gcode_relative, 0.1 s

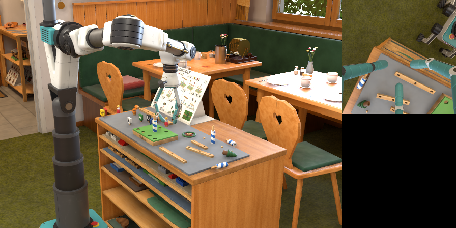R 321 -400 1016, 0 0 -100, 0 100 0, 45, tips 0 -29 200, 25 15 200, -25 15 200. Base. Camera -611 -1857 1628, 51 80 -32, 84 -54 0

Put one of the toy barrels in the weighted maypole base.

G91 G1 X0.4 Y0.3 Z0.4 A0.0 B0.0 C0.0 S36.0
M100 (thumb) 0.0 5.4 -1.5
M100 (index) -6.8 -4.0 -2.5
M100 (middle) 6.8 -4.0 -2.5
